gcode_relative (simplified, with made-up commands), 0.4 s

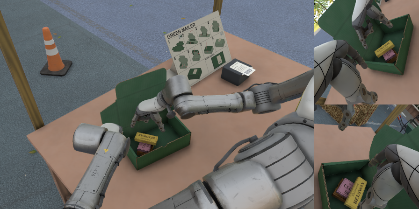R 593 72 139, 1 0 -100, 84 54 0, 72, tips 9 -9 133, 16 111 135, 7 47 81, -11 44 71. L 569 240 171, 10 -4 -99, -54 84 -9, 38, tips 12 -13 134, 16 -88 136, 7 -47 80, -11 -44 71. Base. Camera 24 559 938, 54 -51 -67, -69 -73 0

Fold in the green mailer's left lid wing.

T1 G91 G1 X-37.5 Y-72.2 Z-13.4 A-5.5 B-3.1 C-5.1 S50.1
T1 M100 (thumb) 2.8 13.5 0.9
T1 M100 (index) 0.0 -14.3 0.2
T2 G91 G1 X61.9 Y-2.3 Z-19.6 A-4.5 B-4.7 C-4.2 S24.5
T2 M100 (thumb) 2.0 -9.6 0.0
T2 M100 (index) 0.0 8.3 0.0
